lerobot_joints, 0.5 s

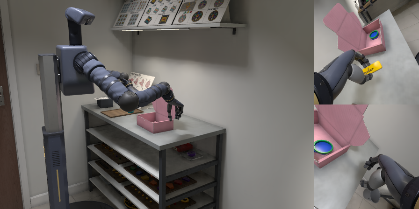R joints 36 55 -44 105 52 -59 18, 549 -266 979, 0 0 -100, 93 36 0, 41, tips 15 19 124, 24 75 126, 6 75 125, -10 40 66, -21 39 59. L joints 41 62 -58 110 79 -49 -20, 471 213 962, 0 -2 -100, -53 85 -2, 23, tips 15 -26 124, 23 -64 126, 6 -64 125, -10 -43 56, -22 -42 51. Torso joints 810. Base. Camera -213 -1735 1457, 40 89 -23, 91 -41 0
{"right_j1.pos": 35.5, "right_j2.pos": 55.5, "right_j3.pos": -43.7, "right_j4.pos": 105.4, "right_j5.pos": 51.8, "right_j6.pos": -59.0, "right_j7.pos": 17.9, "right_grip.pos": 43, "right_thumb_x.pos": 14.9, "right_thumb_y.pos": 18.7, "right_thumb_z.pos": 124.3, "right_index_x.pos": 23.9, "right_index_y.pos": 74.8, "right_index_z.pos": 125.5, "right_middle_x.pos": 6.1, "right_middle_y.pos": 75.0, "right_middle_z.pos": 125.4, "right_ring_x.pos": -9.7, "right_ring_y.pos": 40.2, "right_ring_z.pos": 66.1, "right_little_x.pos": -21.2, "right_little_y.pos": 39.0, "right_little_z.pos": 59.4, "left_j1.pos": 40.8, "left_j2.pos": 62.1, "left_j3.pos": -57.9, "left_j4.pos": 110.2, "left_j5.pos": 78.5, "left_j6.pos": -48.9, "left_j7.pos": -20.2, "left_grip.pos": 24, "left_thumb_x.pos": 15.0, "left_thumb_y.pos": -25.6, "left_thumb_z.pos": 124.5, "left_index_x.pos": 23.3, "left_index_y.pos": -63.7, "left_index_z.pos": 125.5, "left_middle_x.pos": 6.4, "left_middle_y.pos": -64.2, "left_middle_z.pos": 125.0, "left_ring_x.pos": -10.0, "left_ring_y.pos": -43.1, "left_ring_z.pos": 55.7, "left_little_x.pos": -22.0, "left_little_y.pos": -41.8, "left_little_z.pos": 50.6, "t1.pos": 810.3, "forward.pos": 0.0, "left.pos": 0.0, "turn_left.pos": 0.0}

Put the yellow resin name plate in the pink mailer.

{"right_j1.pos": 35.5, "right_j2.pos": 55.5, "right_j3.pos": -43.6, "right_j4.pos": 105.4, "right_j5.pos": 51.9, "right_j6.pos": -59.0, "right_j7.pos": 17.9, "right_grip.pos": 43, "right_thumb_x.pos": 15.0, "right_thumb_y.pos": 18.5, "right_thumb_z.pos": 124.3, "right_index_x.pos": 23.9, "right_index_y.pos": 75.8, "right_index_z.pos": 125.4, "right_middle_x.pos": 6.1, "right_middle_y.pos": 75.1, "right_middle_z.pos": 125.4, "right_ring_x.pos": -9.8, "right_ring_y.pos": 40.2, "right_ring_z.pos": 66.2, "right_little_x.pos": -20.9, "right_little_y.pos": 39.0, "right_little_z.pos": 59.4, "left_j1.pos": 47.6, "left_j2.pos": 42.6, "left_j3.pos": -62.3, "left_j4.pos": 105.8, "left_j5.pos": 60.5, "left_j6.pos": -56.1, "left_j7.pos": 0.1, "left_grip.pos": 9, "left_thumb_x.pos": 16.5, "left_thumb_y.pos": -37.5, "left_thumb_z.pos": 121.8, "left_index_x.pos": 22.5, "left_index_y.pos": -58.1, "left_index_z.pos": 124.1, "left_middle_x.pos": 6.1, "left_middle_y.pos": -59.5, "left_middle_z.pos": 123.3, "left_ring_x.pos": -10.1, "left_ring_y.pos": -43.3, "left_ring_z.pos": 55.6, "left_little_x.pos": -21.6, "left_little_y.pos": -41.8, "left_little_z.pos": 50.5, "t1.pos": 809.9, "forward.pos": 0.1, "left.pos": 0.0, "turn_left.pos": 0.0}
